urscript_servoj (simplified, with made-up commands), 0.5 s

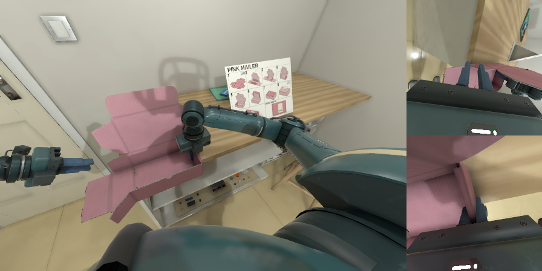R joints 61 38 -65 111 66 -101 65, 433 -147 824, 9 0 -100, 0 -100 0, 9. L joints 43 55 -40 96 -79 64 -151, 515 202 867, 26 -72 -65, 0 -67 74, 18. Torso joints 308. Base. Head -25 42. Camera 105 -35 1243, 67 -31 -67, -42 -91 0
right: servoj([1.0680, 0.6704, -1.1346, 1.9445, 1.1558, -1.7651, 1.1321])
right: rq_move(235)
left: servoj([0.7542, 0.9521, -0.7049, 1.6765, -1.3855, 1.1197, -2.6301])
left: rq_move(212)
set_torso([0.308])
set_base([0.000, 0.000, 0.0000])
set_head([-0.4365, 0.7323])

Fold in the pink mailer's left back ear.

right: servoj([1.0695, 0.6679, -1.1346, 1.9432, 1.1587, -1.7700, 1.1355])
right: rq_move(255)
left: servoj([0.7410, 0.8513, -0.7922, 1.7593, -1.5995, 0.9740, -2.4496])
left: rq_move(254)
set_base([0.000, 0.000, 0.0002])
